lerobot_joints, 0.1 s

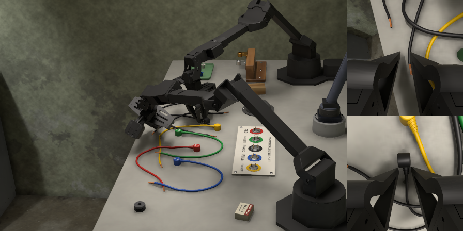R joints 48 47 56 7 77 82, 411 -46 815, -10 8 -99, 59 81 0, 22. L joints 34 56 45 30 56 86, 558 30 819, 11 -57 -82, -88 33 -35, 17. Camera 166 1687 1659, 17 -89 -43, -98 -16 -6
{"right_j1.pos": 47.7, "right_j2.pos": 47.4, "right_j3.pos": 56.1, "right_j4.pos": 7.5, "right_j5.pos": 77.3, "right_j6.pos": 81.9, "right_grip.pos": 34, "left_j1.pos": 34.3, "left_j2.pos": 56.2, "left_j3.pos": 45.4, "left_j4.pos": 29.8, "left_j5.pos": 55.6, "left_j6.pos": 85.9, "left_grip.pos": 25}

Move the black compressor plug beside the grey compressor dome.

{"right_j1.pos": 47.7, "right_j2.pos": 47.4, "right_j3.pos": 56.2, "right_j4.pos": 7.5, "right_j5.pos": 77.1, "right_j6.pos": 81.9, "right_grip.pos": 0, "left_j1.pos": 34.3, "left_j2.pos": 56.5, "left_j3.pos": 45.2, "left_j4.pos": 29.9, "left_j5.pos": 56.6, "left_j6.pos": 85.9, "left_grip.pos": 2}
